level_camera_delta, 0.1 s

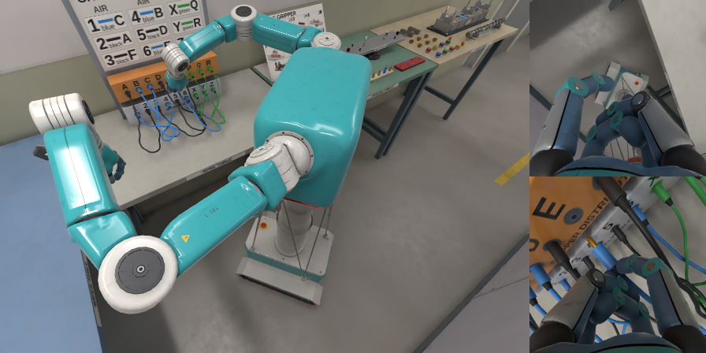R -354 603 938, -29 84 46, 46 54 -70, 0, tips 0 18 95, 7 0 121, 0 -16 67, -9 0 121. L -360 481 369, -15 98 14, -75 -21 63, 0, tips 0 -18 95, 15 0 123, 0 16 67, -15 0 123. Base. Camera 1597, 1 78 62, 100 -1 0

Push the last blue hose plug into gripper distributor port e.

R497500504500499500500t500505489i487500492m500500509r514500492 L500500500t500494489i500500500m500500509r500500500 B500500500
